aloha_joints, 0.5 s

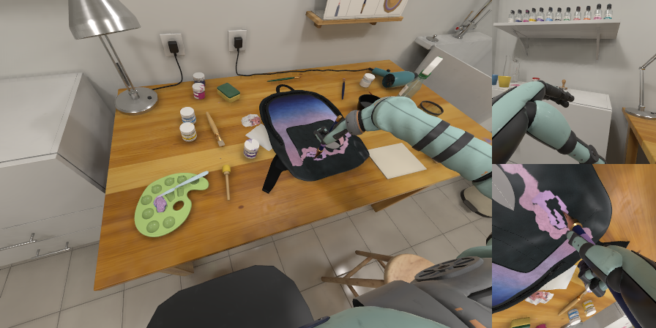R joints 10 82 -2 108 118 -58 -145, 517 -378 118, 91 25 -34, -42 49 -76, 0, tips 61 76 67, 19 40 52, 4 38 45. L joints -48 52 25 125 46 16 58, 341 449 119, 74 -52 -43, -67 -62 -41, 81, tips 13 10 103, 18 -89 104, 3 -89 105. Torso joints 170. Base. Head -17 44. Camera 181 -24 522, 52 -21 -83, -29 -96 6
[-0.836, 0.907, 0.436, 2.178, 0.807, 0.276, 1.013, 1.00, 0.013, 0.010, 0.103, 0.018, -0.089, 0.104, 0.003, -0.089, 0.105, 0.176, 1.426, -0.040, 1.885, 2.061, -1.011, -2.532, 0.00, 0.061, 0.076, 0.067, 0.019, 0.040, 0.052, 0.004, 0.038, 0.045, 0.170, 0.000, 0.000, 0.000, -0.297, 0.768]

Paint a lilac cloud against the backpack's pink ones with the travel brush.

[-0.836, 0.907, 0.436, 2.179, 0.808, 0.276, 1.013, 1.00, 0.013, 0.010, 0.103, 0.018, -0.089, 0.104, 0.003, -0.089, 0.105, 0.335, 1.377, -0.156, 1.841, 2.011, -1.038, -2.478, 0.00, 0.054, 0.080, 0.067, 0.019, 0.042, 0.048, 0.004, 0.041, 0.044, 0.169, 0.000, 0.000, 0.000, -0.299, 0.768]
